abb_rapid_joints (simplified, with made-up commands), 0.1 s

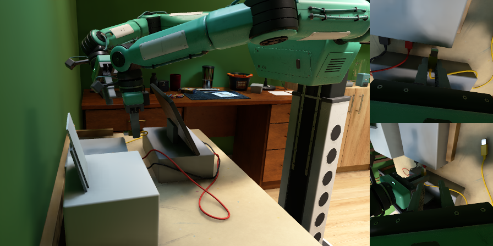R joints 85 47 -96 83 -52 56 -157, 672 -185 173, 2 69 -72, -3 -72 -69, 28. L joints 89 0 -109 63 -79 77 43, 645 -63 96, -8 4 -100, -31 -95 -1, 14. Torso joints 683. Camera 988 694 372, -53 -80 -28, -84 55 4
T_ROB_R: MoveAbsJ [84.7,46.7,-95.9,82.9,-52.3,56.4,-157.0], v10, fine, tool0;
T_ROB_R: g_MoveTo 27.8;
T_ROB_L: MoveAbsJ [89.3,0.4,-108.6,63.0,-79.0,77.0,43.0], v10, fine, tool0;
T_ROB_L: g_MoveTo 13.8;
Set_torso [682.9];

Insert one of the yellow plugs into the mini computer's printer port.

T_ROB_L: MoveAbsJ [89.0,1.3,-109.3,65.4,-80.1,75.5,44.5], v100, fine, tool0;
T_ROB_L: g_MoveTo 0.0;
